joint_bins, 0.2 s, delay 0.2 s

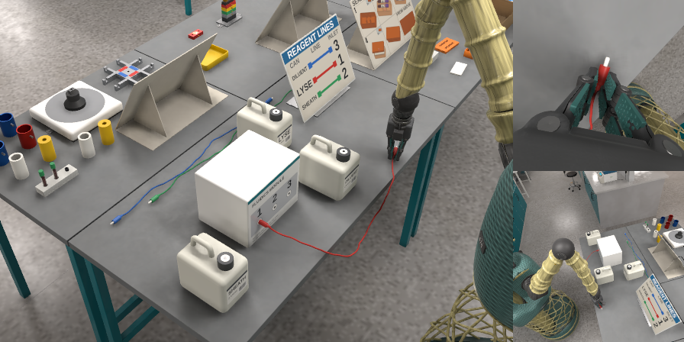R joints 153 23 -43 137 8 -6 48, 354 -556 28, -1 -5 -100, -97 23 0, 13. Torso joints 575. Base. Camera 680 1079 1396, 7 -74 -67, -100 -9 0

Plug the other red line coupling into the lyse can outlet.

143 116 132 125 137 101 138 0 128 128 128 128
